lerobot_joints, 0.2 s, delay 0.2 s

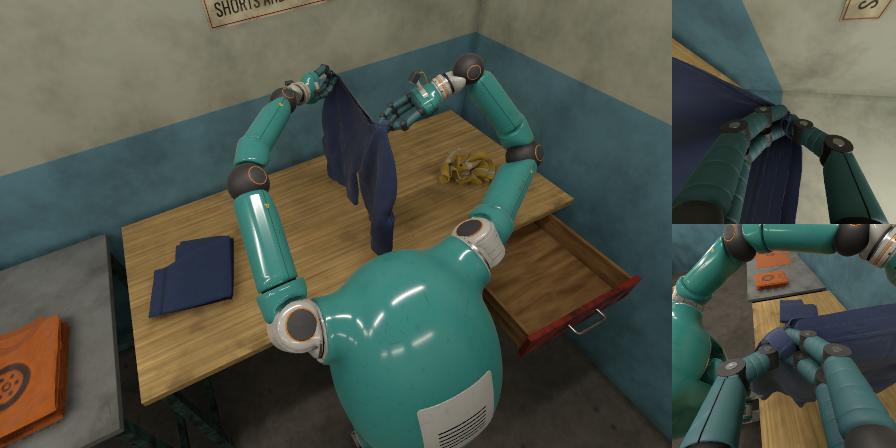R joints 81 84 -4 105 137 -80 75, 384 -175 1314, 17 87 -46, 98 -19 0, 0, tips 0 -2 143, 12 7 148, -12 -1 145. L joints 141 31 -111 50 10 20 -59, 699 -166 1316, 53 -83 -17, 5 -17 98, 0, tips 0 8 146, 12 -4 148, -12 -4 147. Torso joints 439. Base. Camera -338 269 1871, 63 -24 -73, -43 -90 -8
{"right_j1.pos": 81.2, "right_j2.pos": 83.6, "right_j3.pos": -4.2, "right_j4.pos": 105.4, "right_j5.pos": 136.6, "right_j6.pos": -79.6, "right_j7.pos": 75.0, "right_grip.pos": 0, "right_thumb_x.pos": 0.0, "right_thumb_y.pos": -1.8, "right_thumb_z.pos": 142.8, "right_index_x.pos": 11.5, "right_index_y.pos": 7.4, "right_index_z.pos": 147.7, "right_middle_x.pos": -11.5, "right_middle_y.pos": -0.7, "right_middle_z.pos": 145.4, "left_j1.pos": 141.0, "left_j2.pos": 30.8, "left_j3.pos": -110.6, "left_j4.pos": 49.8, "left_j5.pos": 9.8, "left_j6.pos": 20.5, "left_j7.pos": -58.9, "left_grip.pos": 0, "left_thumb_x.pos": 0.0, "left_thumb_y.pos": 8.0, "left_thumb_z.pos": 146.3, "left_index_x.pos": 11.5, "left_index_y.pos": -4.4, "left_index_z.pos": 148.0, "left_middle_x.pos": -11.5, "left_middle_y.pos": -3.6, "left_middle_z.pos": 146.7, "t1.pos": 438.7, "forward.pos": 0.0, "left.pos": 0.0, "turn_left.pos": 0.0}

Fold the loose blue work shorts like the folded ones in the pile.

{"right_j1.pos": 81.3, "right_j2.pos": 83.6, "right_j3.pos": -4.2, "right_j4.pos": 105.4, "right_j5.pos": 136.9, "right_j6.pos": -79.6, "right_j7.pos": 75.1, "right_grip.pos": 0, "right_thumb_x.pos": 0.0, "right_thumb_y.pos": 16.1, "right_thumb_z.pos": 132.3, "right_index_x.pos": 11.5, "right_index_y.pos": -13.3, "right_index_z.pos": 137.4, "right_middle_x.pos": -11.5, "right_middle_y.pos": -15.8, "right_middle_z.pos": 136.8, "left_j1.pos": 140.9, "left_j2.pos": 30.8, "left_j3.pos": -110.6, "left_j4.pos": 49.8, "left_j5.pos": 9.9, "left_j6.pos": 20.3, "left_j7.pos": -58.9, "left_grip.pos": 0, "left_thumb_x.pos": 0.0, "left_thumb_y.pos": -18.2, "left_thumb_z.pos": 130.9, "left_index_x.pos": 11.5, "left_index_y.pos": 18.0, "left_index_z.pos": 136.3, "left_middle_x.pos": -11.5, "left_middle_y.pos": 14.8, "left_middle_z.pos": 136.8, "t1.pos": 438.8, "forward.pos": -0.1, "left.pos": 0.0, "turn_left.pos": 0.0}
